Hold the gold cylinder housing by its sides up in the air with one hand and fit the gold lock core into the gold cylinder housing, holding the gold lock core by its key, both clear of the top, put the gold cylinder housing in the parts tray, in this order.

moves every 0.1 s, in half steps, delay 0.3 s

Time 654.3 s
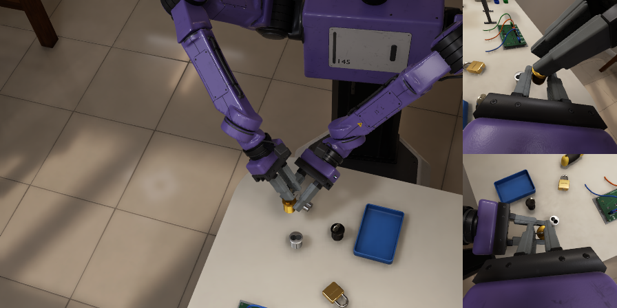C555 R501846452547578459445491417021e445770546 L498855451433538436432504573033e591772493

R500498500
hold
hold
hold
R501500502500500500510
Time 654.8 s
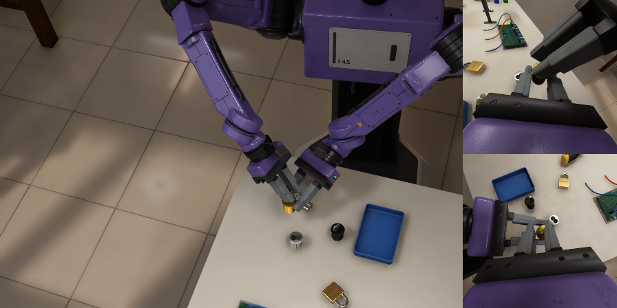C555 R501847452547578459445490417021e445771546 L498855451433538436432504573033e591772493

R501502502500500500506
hold
hold
R500496500
R495482504e494502511
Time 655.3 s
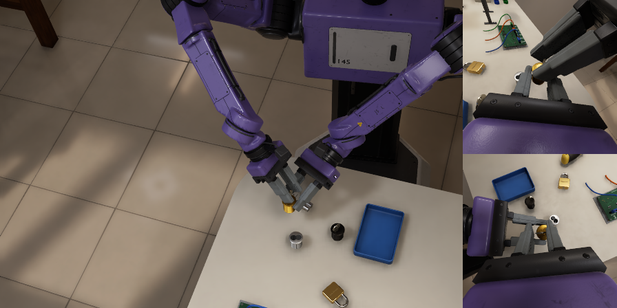C555 R501847452547578459445490417027e445771546 L498854451433537436432504573034e591772493

R490464511e490498527 L502498504501500502500
R479442525e485494549 L500496518501496506500
R469430539e482492566 L500492538501490513500
R464432555e477498579 L511488552501482522500
R462446564 L527480558503474525500
R467466562 L562474542506466526500e498476525
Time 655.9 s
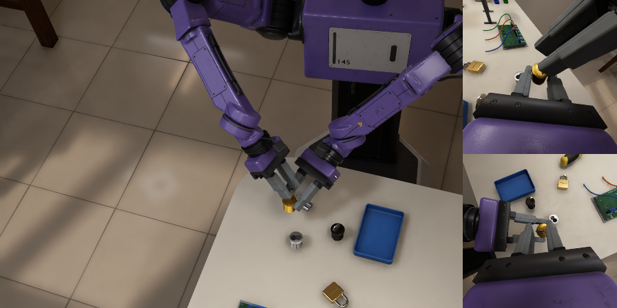C555 R499842454547578459445490417027e443770549 L498854452433537436432503573034e591772493

R475482549e474524557 L591472519508462523500e521466521
R486492531e480522534 L618476487509460515500e544464515
Re487516515 L631484463509460509500e560468505
L636496447510460502500e564476501
L637508438509460496500e560482496
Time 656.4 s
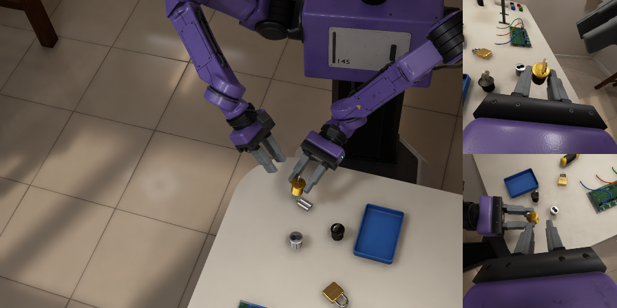C555 R492832465547578458444490418027e439771565 L506851461441529425420490559034e590768497

L632524434510460489500e548492493
R500500500 L625540432509460482500e530502488
L615560435508460479500e503516483
L602572439507460477500e480528476
L576580455505468478500e463540473
